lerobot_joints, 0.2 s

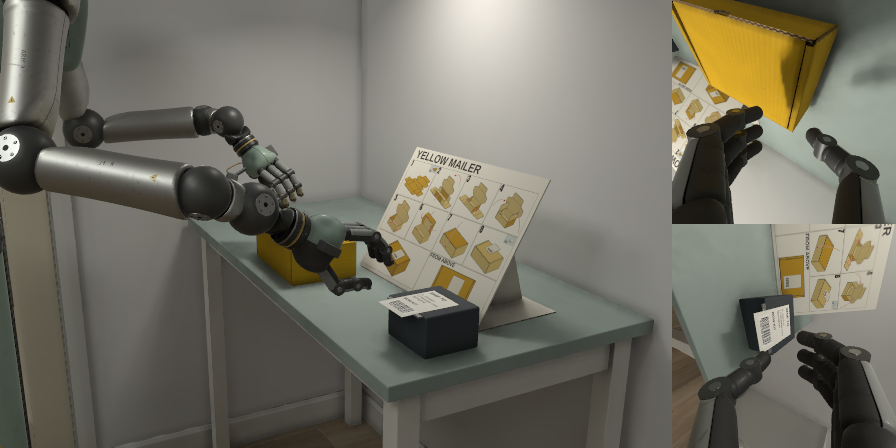R joints -19 27 38 88 -46 -9 24, 490 -557 154, 85 6 -53, 53 3 85, 30, tips 0 -24 145, 23 23 146, 0 23 147, -23 23 146. L joints 6 7 -12 95 -45 -53 -20, 565 47 130, 47 -42 -78, -3 87 -49, 50, tips 0 35 145, 23 -33 147, 0 -32 147, -23 -33 147. Torso joints 923. Base. Camera 4 -1523 526, 39 88 -27, 91 -40 0
{"right_j1.pos": -18.6, "right_j2.pos": 26.7, "right_j3.pos": 37.5, "right_j4.pos": 87.7, "right_j5.pos": -46.3, "right_j6.pos": -8.5, "right_j7.pos": 24.5, "right_grip.pos": 24, "right_thumb_x.pos": 0.0, "right_thumb_y.pos": -24.4, "right_thumb_z.pos": 144.9, "right_index_x.pos": 23.0, "right_index_y.pos": 23.2, "right_index_z.pos": 146.5, "right_middle_x.pos": 0.0, "right_middle_y.pos": 23.0, "right_middle_z.pos": 146.8, "right_ring_x.pos": -23.0, "right_ring_y.pos": 23.4, "right_ring_z.pos": 146.4, "left_j1.pos": 5.8, "left_j2.pos": 6.5, "left_j3.pos": -11.7, "left_j4.pos": 94.7, "left_j5.pos": -45.4, "left_j6.pos": -53.2, "left_j7.pos": -20.0, "left_grip.pos": 39, "left_thumb_x.pos": 0.0, "left_thumb_y.pos": 34.9, "left_thumb_z.pos": 145.0, "left_index_x.pos": 23.0, "left_index_y.pos": -32.6, "left_index_z.pos": 146.6, "left_middle_x.pos": 0.0, "left_middle_y.pos": -32.4, "left_middle_z.pos": 146.6, "left_ring_x.pos": -23.0, "left_ring_y.pos": -33.0, "left_ring_z.pos": 146.7, "t1.pos": 922.6, "forward.pos": 0.0, "left.pos": 0.0, "turn_left.pos": 0.0}

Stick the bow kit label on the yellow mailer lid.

{"right_j1.pos": -16.8, "right_j2.pos": 24.2, "right_j3.pos": 36.3, "right_j4.pos": 79.6, "right_j5.pos": -42.6, "right_j6.pos": 2.2, "right_j7.pos": 16.5, "right_grip.pos": 20, "right_thumb_x.pos": 0.0, "right_thumb_y.pos": -20.4, "right_thumb_z.pos": 143.9, "right_index_x.pos": 23.0, "right_index_y.pos": 21.2, "right_index_z.pos": 146.5, "right_middle_x.pos": 0.0, "right_middle_y.pos": 20.0, "right_middle_z.pos": 146.8, "right_ring_x.pos": -23.0, "right_ring_y.pos": 21.4, "right_ring_z.pos": 146.4, "left_j1.pos": 5.8, "left_j2.pos": 6.5, "left_j3.pos": -11.7, "left_j4.pos": 94.7, "left_j5.pos": -45.4, "left_j6.pos": -53.3, "left_j7.pos": -19.9, "left_grip.pos": 40, "left_thumb_x.pos": 0.0, "left_thumb_y.pos": 34.8, "left_thumb_z.pos": 145.1, "left_index_x.pos": 23.0, "left_index_y.pos": -32.7, "left_index_z.pos": 146.5, "left_middle_x.pos": 0.0, "left_middle_y.pos": -32.6, "left_middle_z.pos": 146.6, "left_ring_x.pos": -23.0, "left_ring_y.pos": -32.5, "left_ring_z.pos": 146.7, "t1.pos": 922.6, "forward.pos": 0.0, "left.pos": 0.0, "turn_left.pos": 0.0}
